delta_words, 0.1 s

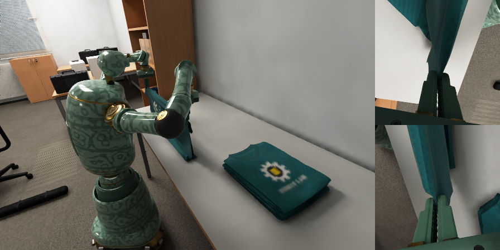R -39 376 768, -7 100 -4, 88 8 47, 4. L -331 372 1317, -6 100 -3, -88 -7 -48, 4. Base. Camera 623, -4 48 88, 100 9 0

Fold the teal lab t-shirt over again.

R left 9 up 4 near 5 tipaway 2 tipright 3 close 4 L left 10 up 5 near 5 tipaway 1 tipright 3 close 3 B500500500
